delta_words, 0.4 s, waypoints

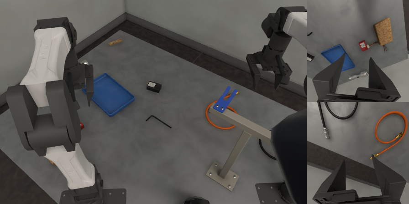R 400 624 572, -1 100 -4, -100 -1 -4, 75. L -238 574 454, -7 99 7, -98 -6 -16, 68. Camera 741, 0 78 63, 100 0 0

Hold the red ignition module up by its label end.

L left 20 down 28 away 7 tipaway 12 ccw 21 tipleft 5 close 7
